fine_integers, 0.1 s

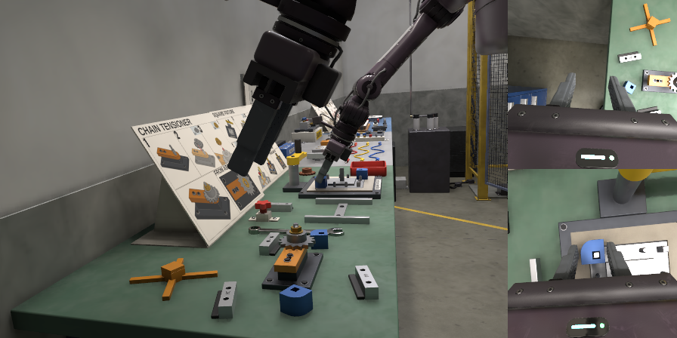R 474 -459 54, 49 -1 -87, -1 -100 0, 41. L 412 350 253, 50 0 -87, 0 -100 0, 48. Base. Camera 275 752 319, 31 -93 -18, -95 -30 -8
47419,-45885,5353,30348,-192,8027,4111,41227,34975,25293,30339,-25,8058,4800,0,0,0

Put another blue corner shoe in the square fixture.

47086,-45902,8241,30341,-187,8036,4111,41248,34988,25282,30327,-19,8050,4800,0,4,2
